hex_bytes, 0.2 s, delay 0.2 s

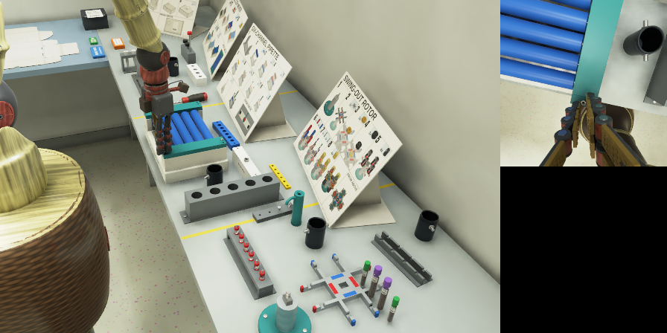R -233 760 1140, 0 100 0, 61 0 -79, 8. Base. Camera 886, 2 59 81, 100 -3 0

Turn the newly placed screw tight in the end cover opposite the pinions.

80F7DF8037FD7F8D4FF2C800800800
